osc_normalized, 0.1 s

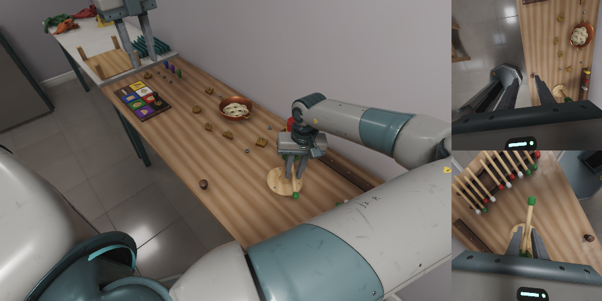R 604 -241 174, 0 0 -100, -45 90 0, 24. L 523 211 497, 0 0 -100, 95 -31 0, 44. Base. Camera 112 -325 803, 56 38 -74, 52 -85 -5

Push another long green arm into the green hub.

[-0.004, 0.000, 0.031, 0.000, 0.000, 0.000, 0.63, -0.003, -0.001, 0.001, 0.000, 0.000, 0.000, 0.31, 0.000, 0.000, 0.000]
